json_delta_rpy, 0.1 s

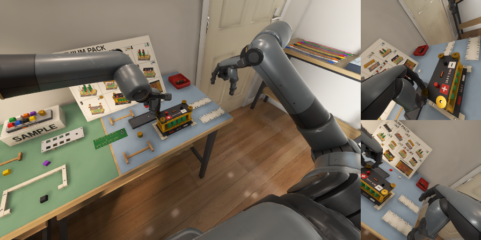R 514 -383 178, 1 1 -100, 99 16 1, 53, tips 17 -1 124, 28 93 126, 6 44 75, -13 40 67. L 562 -109 100, 1 0 -100, -90 44 -1, 3, tips 16 -34 123, 25 -62 124, 6 -44 64, -13 -42 57. Base. Camera 124 -30 504, 63 -27 -73, -40 -92 0

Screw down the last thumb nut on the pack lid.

{"left": {"position": {"x": 0.5, "y": -0.1, "z": -0.3}, "rotation": {"roll": -0.1, "pitch": -0.2, "yaw": -2.7}, "grip": 0.00}, "base": {"forward": 0.1, "left": 0.0, "turn_left": 0.0}}
